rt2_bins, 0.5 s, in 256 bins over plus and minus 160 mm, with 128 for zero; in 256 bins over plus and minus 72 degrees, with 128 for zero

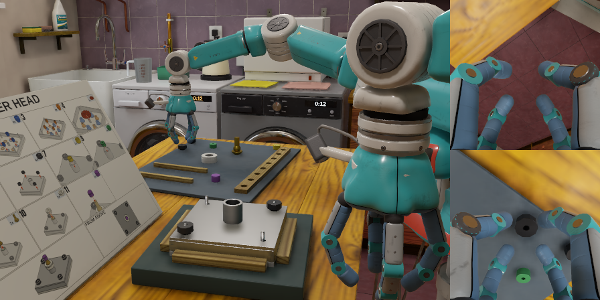R 451 -664 45, 0 1 -100, -69 -73 -1, 37, tips 0 -26 123, 26 0 123, 0 25 123, -25 0 123. L 381 303 145, 0 0 -100, -36 -93 0, 39, tips 0 26 123, 26 0 123, 0 -26 123, -26 0 123. Base. Camera 606 666 383, -20 -94 -27, -98 21 -1

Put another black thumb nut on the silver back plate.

0 128 126 112 128 128 128 205 128 134 128 122 128 129 128 124 128 132 128 128 128 128 128 128 128 128 176 128 128 128 128 128 128 128 128 128 128 128 128 128 128 128
